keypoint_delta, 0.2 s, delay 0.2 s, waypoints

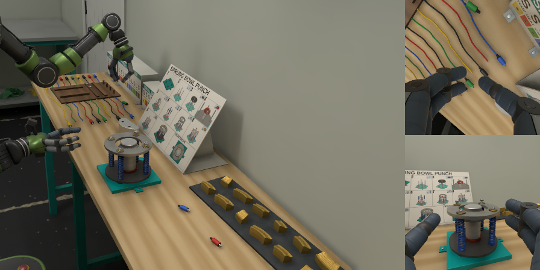R -351 624 1191, 95 -17 24, 23 -9 -97, 86, tips 0 -52 146, 12 51 146, -12 51 147. L -306 614 1741, -12 99 2, 95 12 -30, 15, tips 0 16 145, 12 -16 146, -12 -16 146. Base. Camera 783, 4 44 90, 100 -9 0

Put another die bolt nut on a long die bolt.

R500500500499500504501500495t500500500i500500500m500500499 L440527602505500503493498483t500499500i500499500m500500500 B500501500
